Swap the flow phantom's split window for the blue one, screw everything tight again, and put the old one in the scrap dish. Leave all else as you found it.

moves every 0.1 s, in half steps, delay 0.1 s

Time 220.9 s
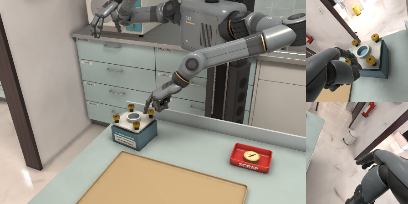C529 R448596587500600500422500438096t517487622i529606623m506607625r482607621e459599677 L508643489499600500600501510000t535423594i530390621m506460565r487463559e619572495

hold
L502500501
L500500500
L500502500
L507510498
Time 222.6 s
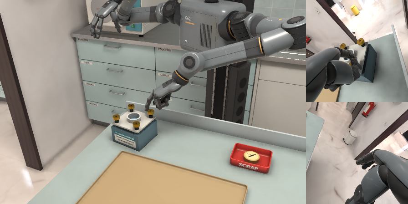C529 R447597587500600500422500438096t517487622i529606623m506607625r482607621e460599677 L509648501500600500600500509000t535423594i530388620m506460565r487463559e619574494

L536502475i500502501
L518502460i500503501
L499502448
L476502458i500499500
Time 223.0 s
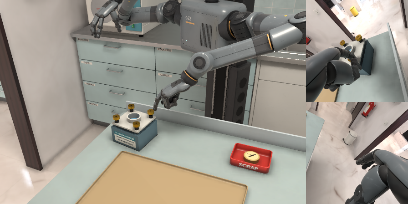C529 R448596587500600500422500438096t517487622i529606623m506607625r482607621e460599677 L516648499500600500600500508000t535423594i529392621m506460565r487463559e625571498

L460500476e462506483
L456498502
L462498526i500496499
L482500540
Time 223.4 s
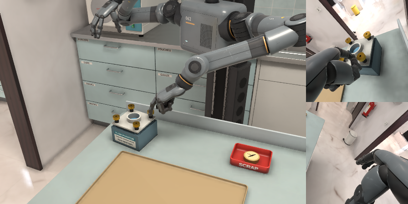C529 R448597586500600500422500438096t517487622i529606623m506607625r482607621e459600677 L509648493500600501600500509000t535423594i529393622m506460565r487463559e619573495

L503500546i500498499
L525498536
L538498519i500501500
L540500497i500501500
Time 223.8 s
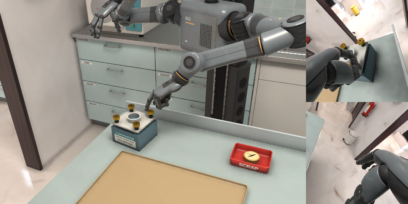C529 R447596587500600500422500438096t517487622i529606623m506607625r482607621e459600677 L509648501500600500600500509000t535423594i530388620m506460565r487463559e619573494

L537502476i500503501
L520502461i500503501
L499502448i500504501
L475502455
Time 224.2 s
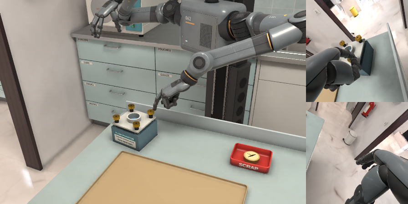C529 R448596587500600500422500438096t517487622i529606623m506607625r482607621e459600677 L516648499500600500600500508000t535423594i529392621m506460565r487463559e625571498

L460502476i500498499
L456500502i500498499
L462498526i500498499
L482496540i500498500
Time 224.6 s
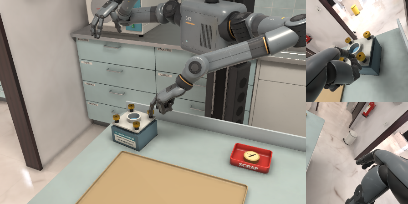C529 R448597586500600500422500437096t517487622i529606623m506607625r482607621e459600677 L510648493500600501600500510000t535423594i529394621m506460565r487463559e619573495

L500498548
L523498539i500500501
L541500523i500501501
L542500497
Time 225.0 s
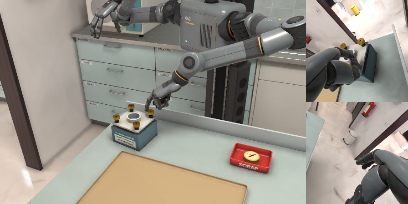C529 R447597587500600500422500438096t517487622i529606623m506607625r482607621e459600677 L509648501500600500600500510000t535423594i530389620m506460565r487463559e619574494

L536502475
L518502460i500501500
L499502448
L475504454i500498499
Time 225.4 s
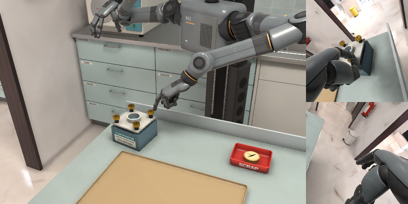C529 R448596587500600500422499438096t517487622i529606623m506607625r482607621e459600677 L516648498499600500600501508000t535423594i529392622m506460565r487463559e625571498

L458502475
L456498502i501495498
L462496526e467510485
L480498539i500497499e480502492
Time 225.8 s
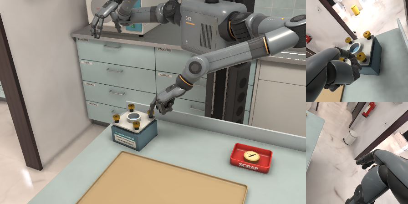C529 R448597586500600500422500437096t517487622i529606623m506607625r482607621e459600677 L510648493500600501600500509000t535423594i529391621m506460565r487463559e620574495

L501498546
L525500536
L538500519i500502501
L540500497i500502501
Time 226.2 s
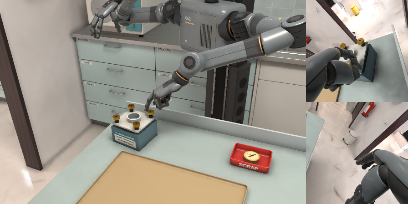C529 R447596587500600500422500438096t517487622i529606623m506607625r482607621e459600677 L509648501500600500600500509000t535423594i530388620m506460565r487463559e619573494

L535500477
L517502462i500503501
L499502448
L477502454i500500499
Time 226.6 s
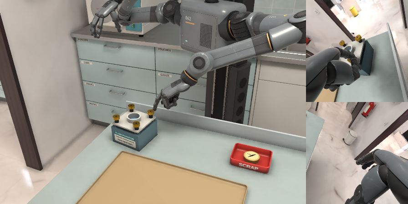C529 R448596587500600500422500438096t517487622i529606623m506607625r482607621e459600677 L516648499500600500600500508000t535423594i529392621m506460565r487463559e625571498

L458502475i500498499
L454500501i500496499
L463498524
L481496542
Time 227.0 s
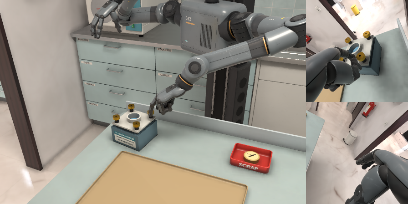C529 R448597586500600500422500438096t517487622i529606623m506607625r482607621e459600677 L510649493500600501600500510000t535423594i529393621m506460565r487463559e619573495

L502498548i500498499
L525500536
L538500519
L540500497
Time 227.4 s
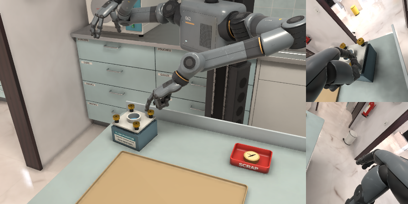C529 R447596587500600500422500438096t517487622i529606623m506607625r482607621e459600677 L509648501500600500600500509000t535423594i530388620m506460565r487463559e619574494

L536502475i500503501
L517502462
L499502448i500503501
L477502454i500499500
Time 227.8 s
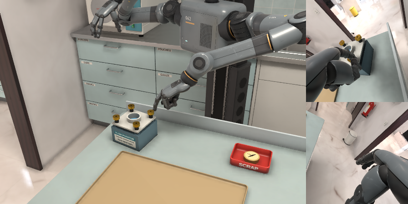C529 R448596587500600500422499438096t517487622i529606623m506607625r482607621e459600677 L516648498500600500600500508000t535423594i529393621m506460565r487463559e625571497

L460500476
L455500504
L462498526i500495498
L479498541
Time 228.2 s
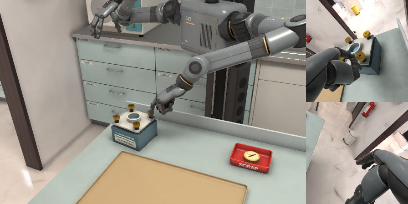C529 R448597586500600500422500437096t517487622i529606623m506607625r482607621e459600677 L509649493500600500600500510000t535423594i529393622m506460565r487463559e618574494

L500498548i500497499e498496499
L524500537
L538498519
L540500497i500502501
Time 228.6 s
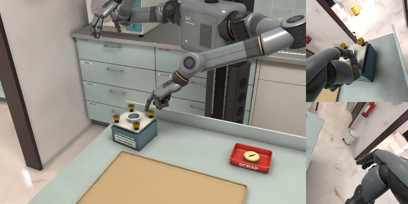C529 R447596587500600500422500438096t517487622i529606623m506607625r482607621e459599677 L509648501500600500600500509000t535423594i530388620m506460565r487463559e619574494

L536502475
L517502462
L499502448
L475502454i500500499
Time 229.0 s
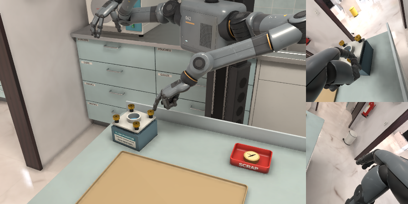C529 R448596587500600500422500438096t517487622i529606623m506607625r482607621e460600677 L516648499500600500600500508000t535423594i529391621m506460565r487463559e625571498

L462502470i500499499
L470500488
L487498501i500497499
Li500498500
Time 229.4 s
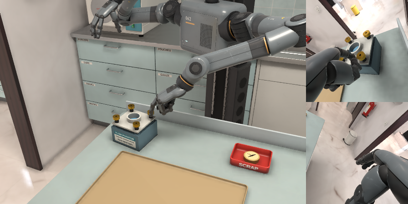C529 R447597586500600500422500438096t517487622i529606623m506607625r482607621e459600677 L511649492500600501600500509000t535423594i529393621m506460565r487463559e620573495

L502498501
L499498502i500498499
L484498513i500498499
L473498526
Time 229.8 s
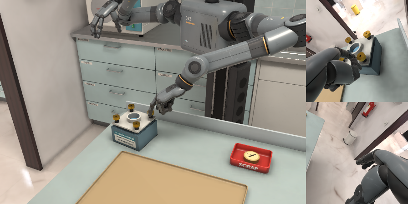C529 R448596586500600500422500438096t517487622i529606623m506607625r482607621e459600677 L511648492500600500600500510000t535423594i529391621m506460565r487463559e620573495

L483498538
L504500545
L525500536
L538500519i500502501
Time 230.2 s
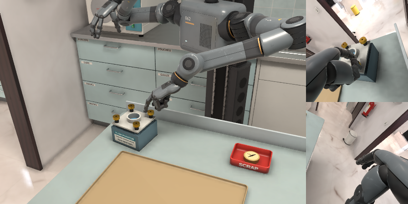C529 R447597587500600500422500438096t517487622i529606623m506607625r482607621e459600677 L507648500500600500600500509000t535423594i530388620m506460565r487463559e618574494

L540500497
L535500477
L518502460i500503501
L499502448i500503501
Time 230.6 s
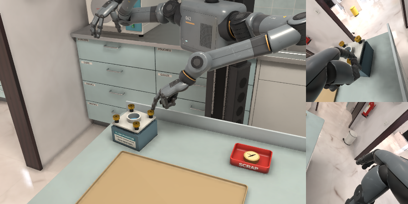C529 R448596587500600500422500438096t517487622i529606623m506607625r482607621e459600677 L515648501499600500600500508000t535423594i530388620m506460565r487463559e624572497

L476502456
L463500474i500497499
L471498491
L489498500i500497499
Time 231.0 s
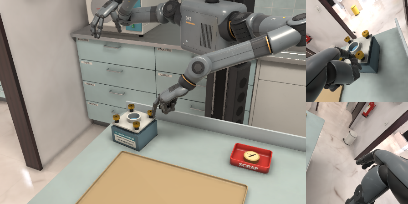C529 R448596586500600500422500438096t517487622i529606623m506607625r482607621e459600677 L511648492500600501600500509000t535423594i529392621m506460565r487463559e620573495

hold
L502500501
L497500501
L485500511
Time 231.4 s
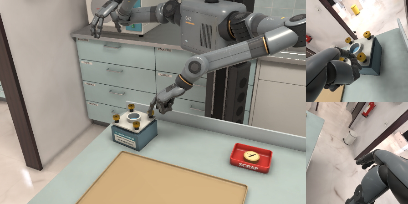C529 R448596587500600500422500438096t517487622i529606623m506607625r482607621e459600677 L511648493500600500600500510000t535423594i530390621m506460565r487463559e620573495

L474500526
L483500536e483502493
L500500543
L521498534i500501500
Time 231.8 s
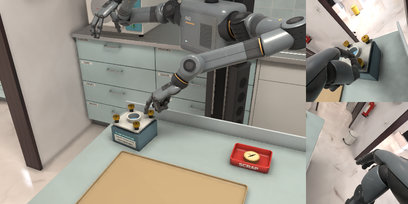C529 R447597586500600500422500438096t517487622i529606623m506607625r482607621e459599677 L507648498500600500600500510000t535423594i530389620m506460565r487463559e617574494

L536500523
L540500501
L537502482i500502501
L522502466
